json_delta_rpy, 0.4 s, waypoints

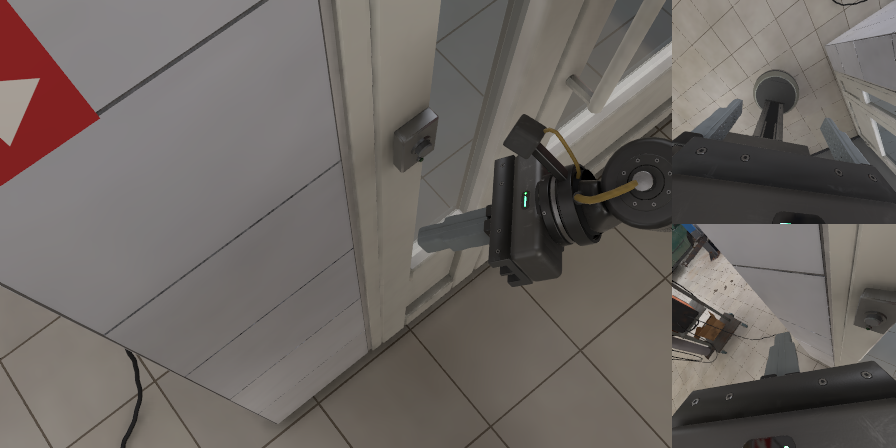R 322 -550 1219, 81 10 -57, -3 -98 -22, 0. L 387 -8 1358, 0 0 -100, 0 -100 0, 110. Camera 345 -326 1879, 10 -33 -94, -99 -12 -7

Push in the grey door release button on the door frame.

{"right": {"position": {"x": -39.5, "y": -51.9, "z": -31.4}, "rotation": {"roll": 5.0, "pitch": -24.3, "yaw": -14.8}}, "left": {"position": {"x": -0.2, "y": 0.3, "z": 0.0}, "rotation": {"roll": 0.0, "pitch": -0.1, "yaw": 0.0}}}
